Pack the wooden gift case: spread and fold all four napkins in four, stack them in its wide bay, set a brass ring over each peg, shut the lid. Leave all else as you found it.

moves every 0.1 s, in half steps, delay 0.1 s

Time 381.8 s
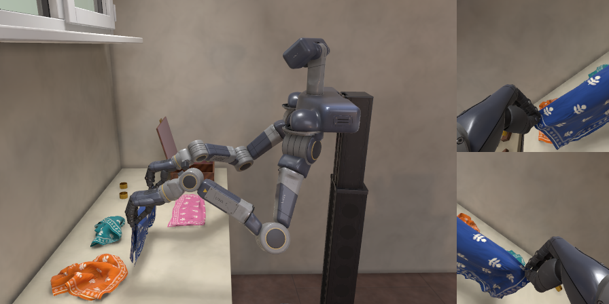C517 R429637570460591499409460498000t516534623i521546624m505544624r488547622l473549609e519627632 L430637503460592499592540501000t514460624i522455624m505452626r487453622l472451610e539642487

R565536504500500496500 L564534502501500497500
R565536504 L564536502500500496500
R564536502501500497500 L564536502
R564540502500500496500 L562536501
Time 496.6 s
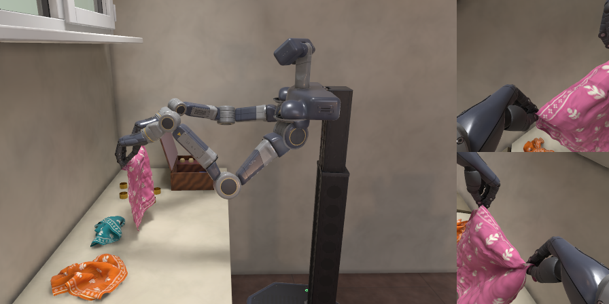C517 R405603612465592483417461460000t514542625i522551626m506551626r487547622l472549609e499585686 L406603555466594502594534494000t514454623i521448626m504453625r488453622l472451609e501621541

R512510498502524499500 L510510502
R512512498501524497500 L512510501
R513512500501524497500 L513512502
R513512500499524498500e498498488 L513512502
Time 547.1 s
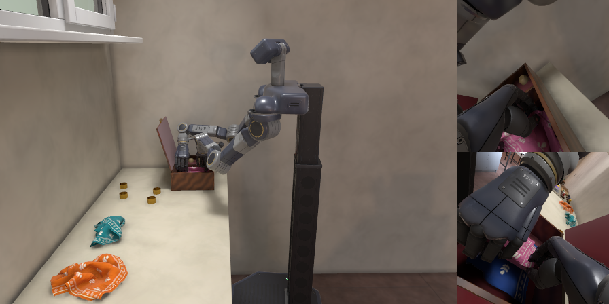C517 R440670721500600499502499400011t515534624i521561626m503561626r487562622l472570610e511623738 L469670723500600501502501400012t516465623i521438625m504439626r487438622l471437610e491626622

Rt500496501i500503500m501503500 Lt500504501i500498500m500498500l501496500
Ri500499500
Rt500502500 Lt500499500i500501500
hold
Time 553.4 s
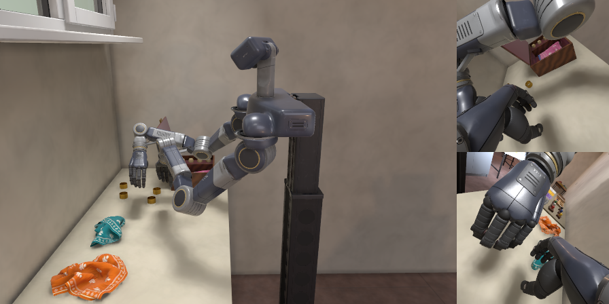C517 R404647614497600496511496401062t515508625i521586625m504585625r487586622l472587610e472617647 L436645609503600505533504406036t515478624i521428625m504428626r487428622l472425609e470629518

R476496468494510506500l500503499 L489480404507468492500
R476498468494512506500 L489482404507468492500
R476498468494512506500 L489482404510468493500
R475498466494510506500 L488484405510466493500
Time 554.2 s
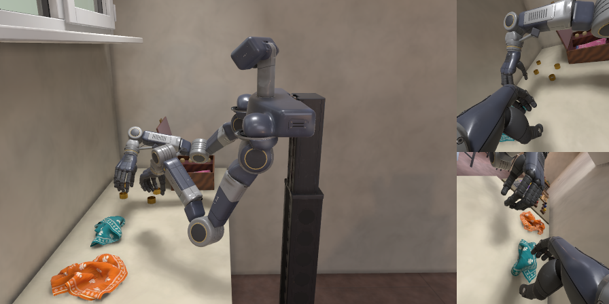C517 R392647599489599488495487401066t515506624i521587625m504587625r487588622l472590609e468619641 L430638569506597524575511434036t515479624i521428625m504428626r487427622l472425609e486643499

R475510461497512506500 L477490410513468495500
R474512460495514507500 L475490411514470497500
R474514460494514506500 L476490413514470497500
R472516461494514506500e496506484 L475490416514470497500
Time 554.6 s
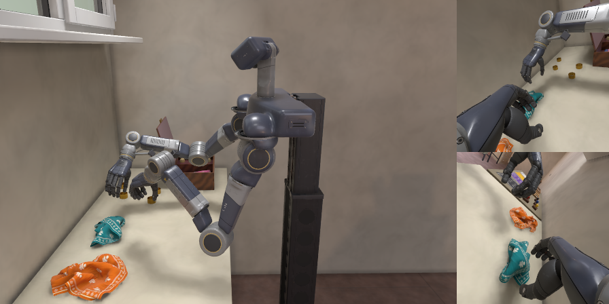C517 R384650590483597485484482403066t515506624i521587625m504587625r487588622l472590609e467621636 L423635548502593537590515458036t515479624i521428625m504428626r487427622l472425609e494647495

R476518463497512506500 L476492425512472498500
R480516467497510506500 L477496435511476499500
R485512476497508504500 L481496451509482500500
R490506485497506504500 L489498467507488501500
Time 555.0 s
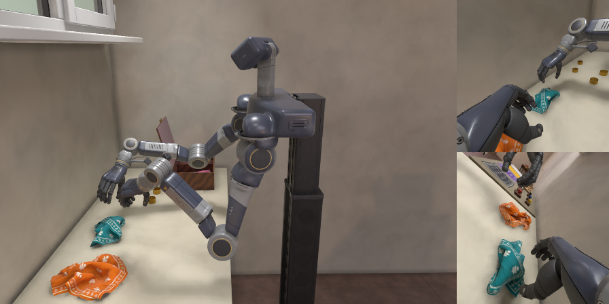C517 R380654584479597484478480405066t515506624i521587625m504587625r487588622l472590609e467622633 L418634536496590544595517475036t515479624i521428625m504428626r487427622l472425609e498649493

R495502491499504503500 L496498484503494501500
hold
hold
L503500501500500500500
Rt500504500i500495500m500496500r500496500l500494500
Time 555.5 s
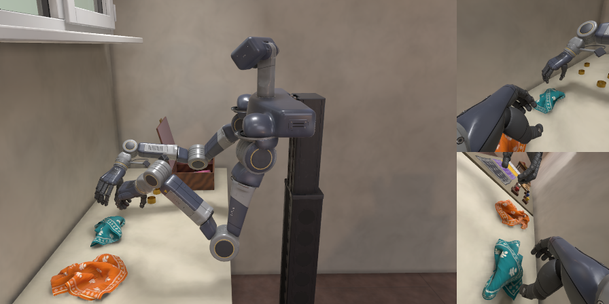C517 R379654583478596484477479405066t515506624i521587625m504587625r487588622l472590609e467623632 L418634534495589545596517476036t515479624i521428625m504428626r487427622l472425609e499649493

R501504497498498501500t500505500m500495500r500495500
R497508495i500495500r500495500l500495500 L502498499
R493516495496498500500t500503500m500499500r500497500
R488520495496496500500t501514499i500493500m500497500
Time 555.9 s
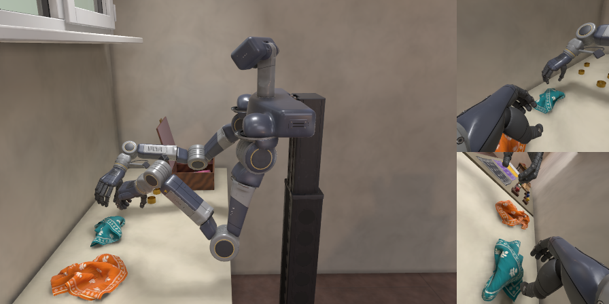C517 R378656582478596482478478405056t515511624i521582625m504582625r487583622l472584609e466623631 L418634534495589545596517476036t515479624i521428625m504428626r487427622l472425609e499649493

R487526493495494503500t500503500i500498500m500499500
R486530491495494503500t501511499i500494500m500496500
R489534492494496501500t499494500i500503500m500501500
R492534493m500501500
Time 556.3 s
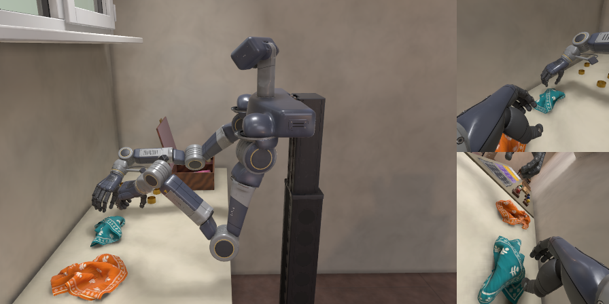C517 R375663580478595477482473405044t516520624i521577625m504580625r487582622l472584609e463621627 L418634534495589545596517476036t515479624i521428625m504428626r487427622l472425609e499649493

R494536494496500502500
R494536494495500503500
R496532497t500499500
R498526496498500501500
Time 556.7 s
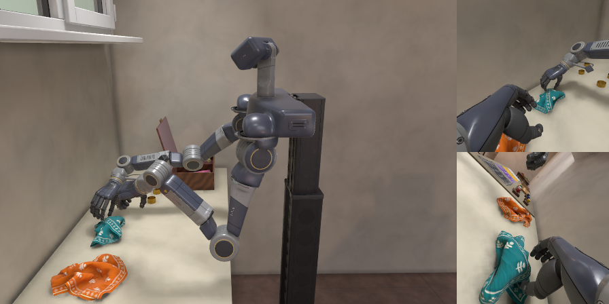C517 R373671579478594474483470406053t515513624i521581625m504582625r487582622l472584609e461621623 L418634534495589545596517476036t515479624i521428625m504428626r487427622l472425609e499649493

R499520498498500501500
R502514499498500501500
hold
hold
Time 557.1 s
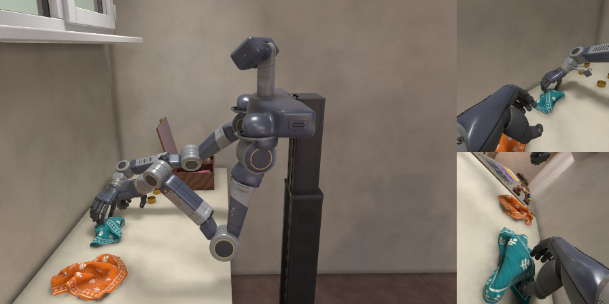C517 R373675579477594473483469406053t515513624i521581625m504582625r487582622l472584609e460620621 L418634534495589545596517476036t515479624i521428625m504428626r487427622l472425609e499649493

hold
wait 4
R506500499t500505500i500495500m500495500r500495500l500494500
R509500500
R509500500t500505500i500495500m500495500r500495500l500494500
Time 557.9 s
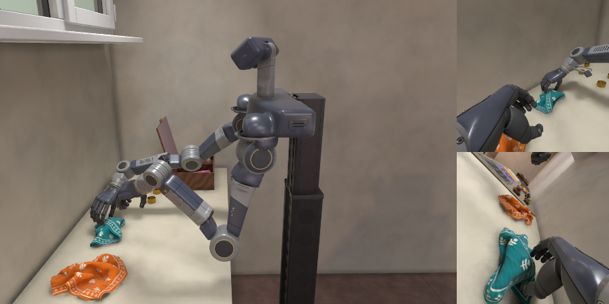C517 R373675579477594473483469407045t515516624i521577625m504577625r487578622l472578609e461621622 L418634534495589545596517476036t515479624i521428625m504428626r487427622l472425609e499649493

R509500500t500504500i500495500m500495500r500495500l500494500
Rt500504500i500495500m500495500r500495500l500494500
Ri500495500m500495500r500495500l500494500
Rt500504500i500495500m500495500r500495500l500494500
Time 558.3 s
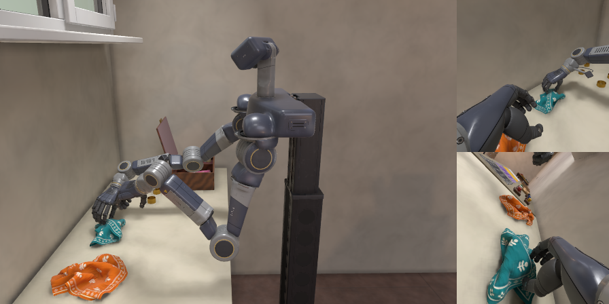C517 R374675579477594473483469407037t515520624i521572625m504572625r487573622l472572609e462622622 L418634534495589545596517476036t515479624i521428625m504428626r487427622l472425609e499649493

Rt500504500i500495500m500495500r500495500l500495500
Rt500504500i500495500m500495500r500495500l500495500
Rt500504500i500495500m500495500r500495500l500495500
Rt500504500i500495500m500495500r500495500l500495500
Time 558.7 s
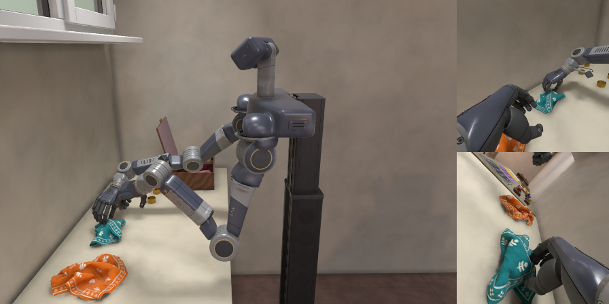C517 R374675579477594473483469406027t515524624i521566625m505566625r488567622l472566609e462622622 L418634534495589545596517476036t515479624i521428625m504428626r487427622l472425609e499649493

Rt500504500i500495500m499495500r500495500l500495500
Rt500505500i500495500m499495500r500495500l500495500
Rt500505500i500495500m500495500r500495500l500495500
Rt500505500i500495500m500495500r500495500l500495500
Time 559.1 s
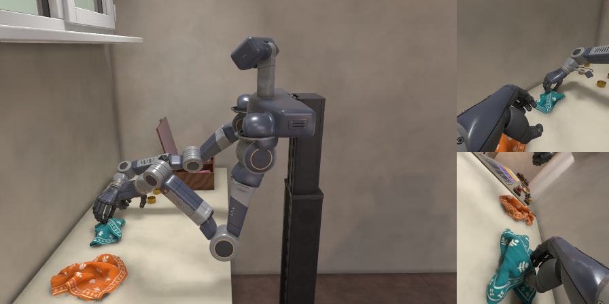C517 R374675579477594473483469406014t515530624i521559626m504559625r487560622l472559609e462622622 L418634534495589545596517476036t515479624i521428625m504428626r487427622l472425609e499649493

Rt500505500i500494500m500495500r500495500l501495500
Rt500505500i500494500m500495500r500495500l501495500
Rt500505500i500494500m500495500r500494500l500495500
Rt500505500i500494499m500495500r500494500l500495500
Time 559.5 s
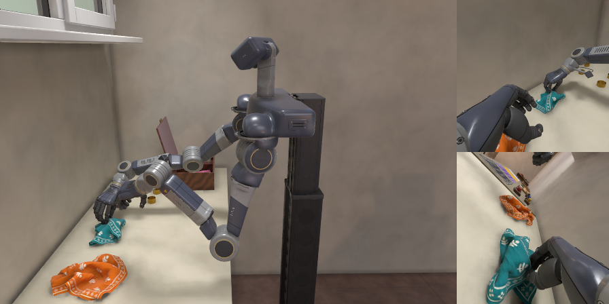C517 R374675579477594473483469406003t515535624i521553626m504554625r487554622l472554609e462622622 L418634534495589545596517476036t515479624i521428625m504428626r487427622l472425609e499649493

Rt500505500i500493499m500495500r500494500l500495500
Rt500505500m500495500r500494500
Rt500507500m500495500
Rt500506499i500497499m500498499
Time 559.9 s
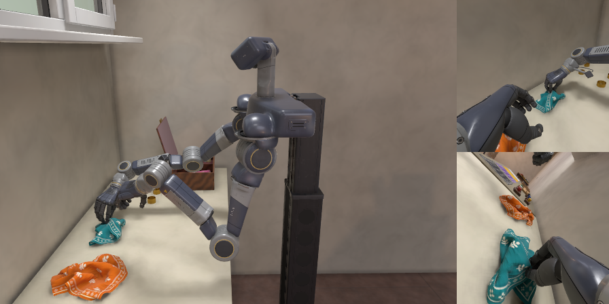C517 R374675579477594473483469406000t515536626i521550625m504549626r487547622l472549609e462622622 L418634534495589545596517476036t515479624i521428625m504428626r487427622l472425609e499649493

Rt502520493i499489496m501495497
Rt504535483i498481491m501491494
R504490498t506544475i497476487m501488493
R506478499
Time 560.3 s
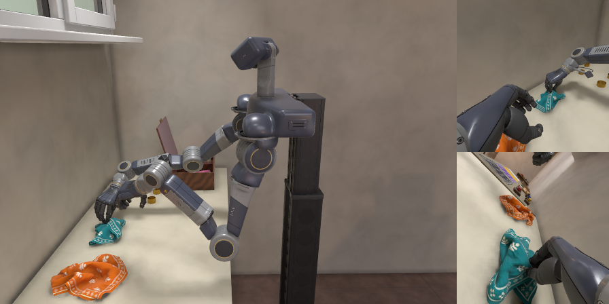C517 R374675579477594473483469406000t514540625i521550626m504546624r487547622l472549609e462622622 L418634534495589545596517476036t515479624i521428625m504428626r487427622l472425609e499649493

R509464500
R510450502t507538478
R514436501e510498527
R517428502
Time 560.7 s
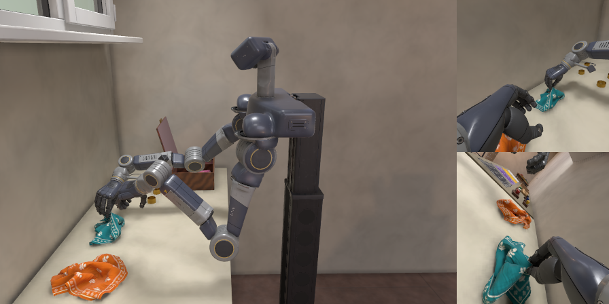C517 R376664579477594474483469406000t514543624i522551626m506545624r487547622l472549609e465623627 L418634534495589545596517476036t515479624i521428625m504428626r487427622l472425609e499649493

R520424503497500499500
R521424505492498498500
R522426507489496497500
R524426507487496498500
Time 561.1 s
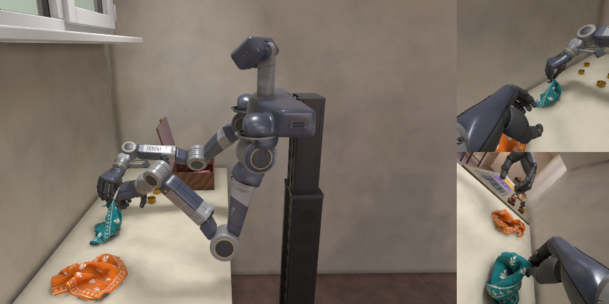C517 R380648580478593469483465408000t514543624i522551626m506545623r487547622l472549609e466623631 L418634534495589545596517476036t515479624i521428625m504428626r487427622l472425609e499649493

R526426506486496499500
R527428508485496497500
R527428508485494497500e499488519
R528428510486494499500
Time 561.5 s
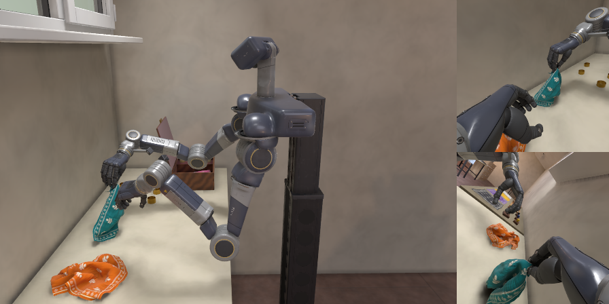C517 R385632582481589458486456412000t514543624i522551626m506545623r487547622l472549609e467622635 L418634534495589545596517476036t515479624i521428625m504428626r487427622l472425609e499649493

R530428509487494498500
R532430508487494498500
R533430507487492498500
R533430507487492498500
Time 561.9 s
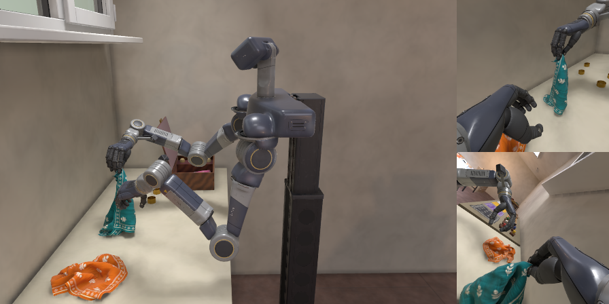C517 R392617583485585449489448415000t514543624i522551626m506545623r487547622l472549609e467620638 L418634534495589545596517476036t515479624i521428625m504428626r487427622l472425609e498649493

R533430507487492498500
R534432509487492498500
R534432509487490498500e495482512
R536432508489490497500e493478513
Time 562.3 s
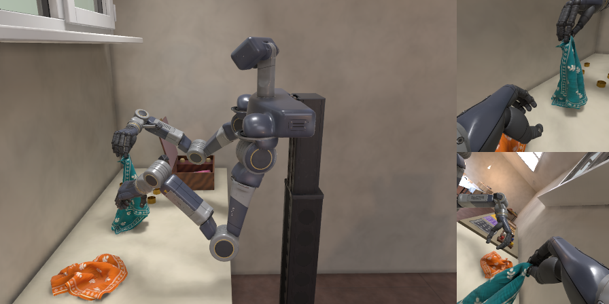C517 R399602585489580441494440420000t514543624i522550626m506545623r487547622l472549609e467617640 L418634534495589545596517476036t515479624i521428625m504428626r487427622l472425609e498649493

R533430507489492497500e491480509
R533430507490492498500e490478507
R533432507490490498500
R532430508490490498500
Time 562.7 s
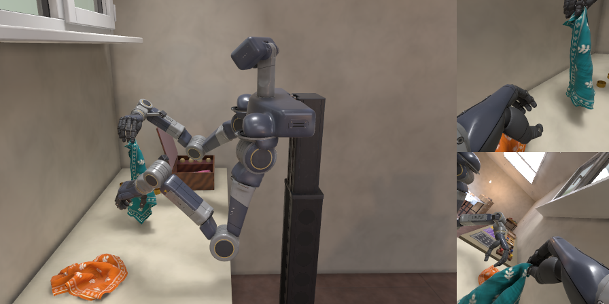C517 R406587587494576435498435424000t514543624i522550626m506545623r487547622l472549609e465613642 L418634534495589545596517476036t515479624i521428625m504428626r487427622l472425609e499649493

R531430506492490498500
R531428506492490498500
R530436505492490498500
R525442505492490498500
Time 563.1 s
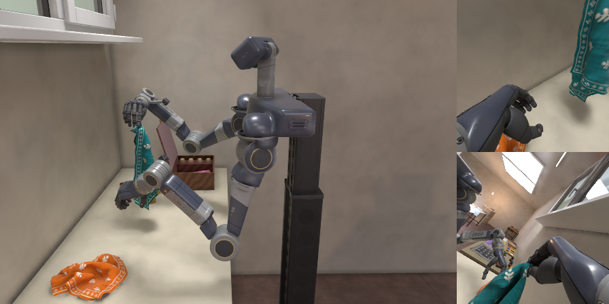C517 R412572589500571430502430429000t514543624i522550626m506545623r487547622l472549609e462607642 L418634534495589545596517476036t515479624i521428625m504428626r487427622l472425609e499649493

R520454503495492498500e491476505
R516466500497496499500
R510482502
hold
